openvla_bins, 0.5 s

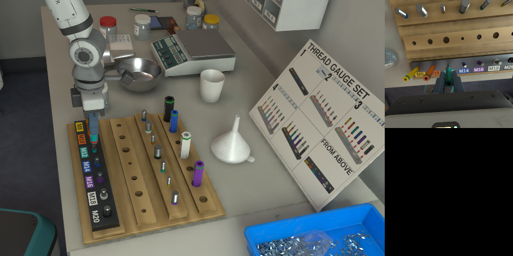R -250 -3 1015, -10 77 63, 31 63 -71, 17. Base. Camera 782, 10 -77 -63

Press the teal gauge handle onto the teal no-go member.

127 129 130 128 128 128 1 128 128 128
